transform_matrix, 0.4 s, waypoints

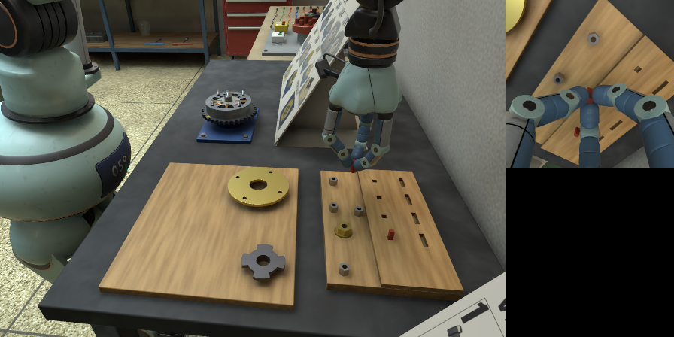R 539 -146 951, 0 0 -100, 99 13 0, 4, tips 0 -10 147, 10 6 147, -8 5 147. Base. Camera 443 -610 1246, -11 82 -57, 99 11 -3
matrix: -0.125 0.992 0.000 0.539 0.992 0.125 0.002 -0.146 0.002 0.000 -1.000 0.951; gripper: 0.004; thumb: 0.000 -0.010 0.147; index: 0.010 0.006 0.147; middle: -0.008 0.005 0.147
base: 0.000 0.000 0.000

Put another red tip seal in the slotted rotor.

matrix: -0.430 0.903 -0.008 0.431 0.903 0.430 -0.005 -0.022 -0.001 -0.010 -1.000 0.965; gripper: 0.000; thumb: 0.000 -0.007 0.145; index: 0.006 0.004 0.145; middle: -0.005 0.003 0.145
